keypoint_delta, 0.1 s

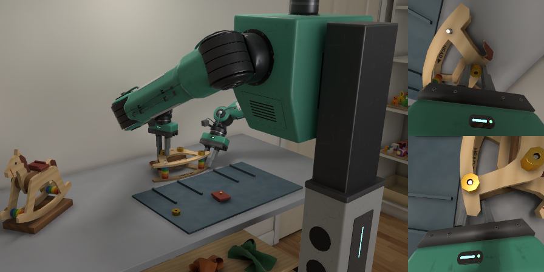R 23 656 1670, -32 83 -45, -82 -1 58, 27. L -149 593 1634, 0 100 0, -85 0 53, 25. Base. Camera 673, 1 31 95, 100 -2 0

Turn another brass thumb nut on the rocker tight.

R500500500 L500500500522499507479499491 B500500500
